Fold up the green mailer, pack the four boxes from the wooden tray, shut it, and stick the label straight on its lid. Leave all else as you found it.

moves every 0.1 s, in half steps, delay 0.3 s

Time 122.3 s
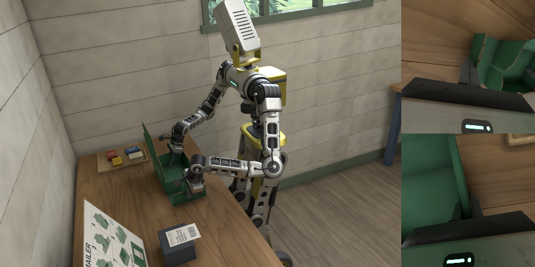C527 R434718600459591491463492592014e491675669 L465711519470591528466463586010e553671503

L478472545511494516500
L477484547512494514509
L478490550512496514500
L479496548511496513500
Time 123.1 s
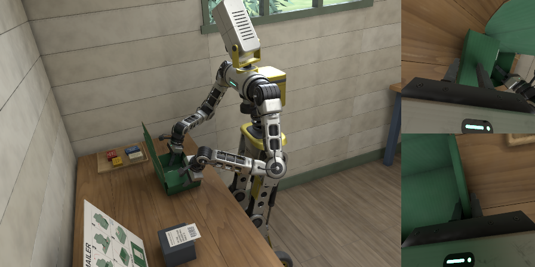C527 R434718600459591491463492592014e491675669 L458700537446576536470443576040e557677512

hold
L495508504510498503506
L495510513514498508500
L492502537500496507500
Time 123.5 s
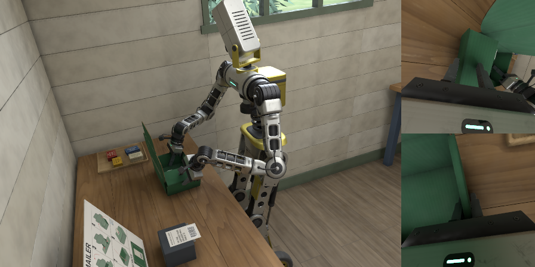C527 R434718600459591491463492592014e491675669 L458700537445576536470442576040e557677512

L493498559485494503504
L494506545475496495500
L493518519471498490500
L496526502469500486500
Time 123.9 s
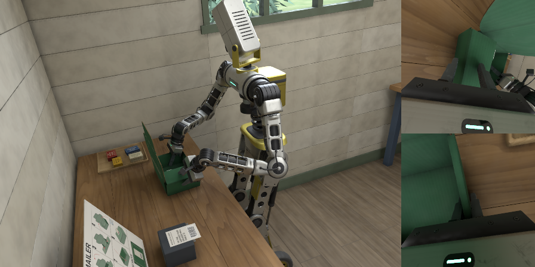C527 R434718600459591491463492592014e491675669 L457700542441572536471439574050e558679517

L498526499467500485496
L500526496464500486500
L499526495466500487489
L500524493467500485500
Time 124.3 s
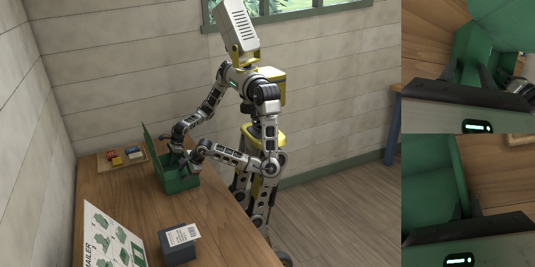C527 R434718600459591491463492592014e491675669 L457703547446582518466459585050e552680519

L500522493467500485493
L499524495469500486500
L499528495474500489500
L498532499482500492500
